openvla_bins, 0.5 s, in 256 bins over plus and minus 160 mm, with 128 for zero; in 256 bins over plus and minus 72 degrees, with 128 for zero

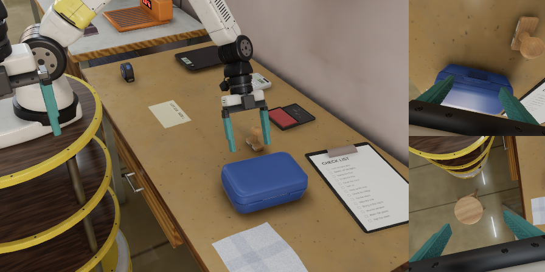R -303 1 636, -1 80 60, 88 -28 39, 110. L 128 22 1103, 17 98 11, 94 -19 27, 96. Camera 776, 1 -80 -60

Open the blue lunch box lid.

128 128 128 128 128 128 255 130 155 140 128 127 128 199
